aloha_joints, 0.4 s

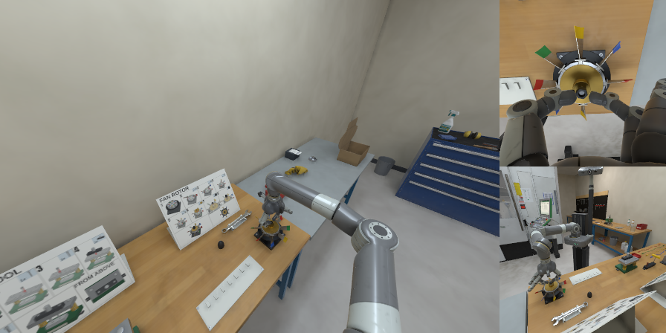R joints 27 87 91 88 129 -111 -44, 650 183 120, 0 0 -100, 77 -63 0, 20, tips 0 -23 158, 30 124 157, 0 20 160, -30 125 157. Torso joints 836. Base. Camera 28 175 866, 82 17 -54, 20 -98 0
[0.472, 1.515, 1.595, 1.529, 2.256, -1.945, -0.765, 0.13, 0.000, -0.023, 0.158, 0.030, 0.124, 0.157, 0.000, 0.020, 0.160, -0.030, 0.125, 0.157, 0.836, 0.000, 0.000, 0.000]

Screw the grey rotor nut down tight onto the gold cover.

[0.456, 1.676, 1.741, 1.529, 2.203, -2.149, -1.542, 0.13, 0.000, -0.022, 0.158, 0.030, 0.124, 0.158, 0.000, 0.020, 0.160, -0.030, 0.125, 0.157, 0.844, 0.000, 0.000, 0.000]
